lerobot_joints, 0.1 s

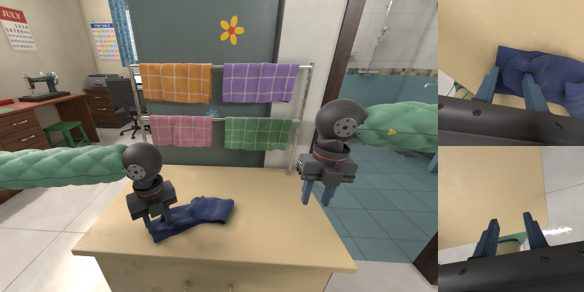R joints 114 57 -99 136 -73 89 -103, 519 -199 912, 0 0 -100, 0 -100 0, 39. L joints 91 62 -86 143 93 -91 119, 481 211 817, 3 -2 -100, 61 -79 4, 38. Torso joints 443. Base. Head 6 26. Camera 151 9 1234, 89 9 -44, 10 -99 0
{"right_j1.pos": 114.1, "right_j2.pos": 57.4, "right_j3.pos": -98.5, "right_j4.pos": 135.7, "right_j5.pos": -72.7, "right_j6.pos": 89.1, "right_j7.pos": -102.8, "right_grip.pos": 35, "left_j1.pos": 91.4, "left_j2.pos": 62.0, "left_j3.pos": -85.8, "left_j4.pos": 143.2, "left_j5.pos": 92.9, "left_j6.pos": -91.1, "left_j7.pos": 118.5, "left_grip.pos": 35, "t1.pos": 443.3, "forward.pos": 0.0, "left.pos": 0.0, "turn_left.pos": 0.0, "pan.pos": 5.8, "tilt.pos": 25.8}

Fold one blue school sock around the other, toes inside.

{"right_j1.pos": 114.1, "right_j2.pos": 57.4, "right_j3.pos": -98.5, "right_j4.pos": 135.7, "right_j5.pos": -72.7, "right_j6.pos": 89.1, "right_j7.pos": -102.8, "right_grip.pos": 35, "left_j1.pos": 91.2, "left_j2.pos": 62.0, "left_j3.pos": -86.0, "left_j4.pos": 143.1, "left_j5.pos": 92.6, "left_j6.pos": -91.0, "left_j7.pos": 118.5, "left_grip.pos": 35, "t1.pos": 443.3, "forward.pos": 0.0, "left.pos": 0.0, "turn_left.pos": 0.0, "pan.pos": 5.8, "tilt.pos": 25.8}
